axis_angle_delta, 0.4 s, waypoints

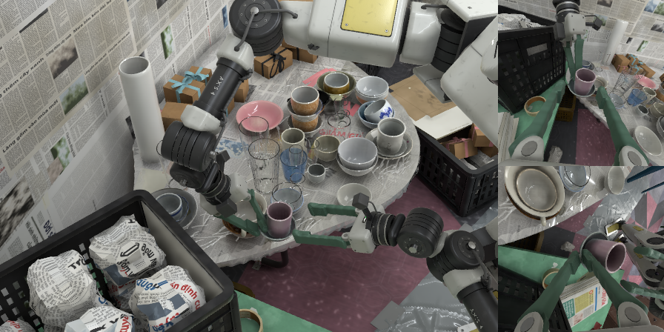R 585 -339 173, -48 13 -87, -84 22 49, 4. L 496 -266 226, 64 -69 -34, -73 -68 0, 67. Camera 859 556 1300, -20 -68 -71, -94 34 -6

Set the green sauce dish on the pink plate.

right position: 0.8 -6.4 2.9; rotation: 0.02 -0.02 1.00 14.6; gripper: 0.0
left position: -0.6 6.8 0.6
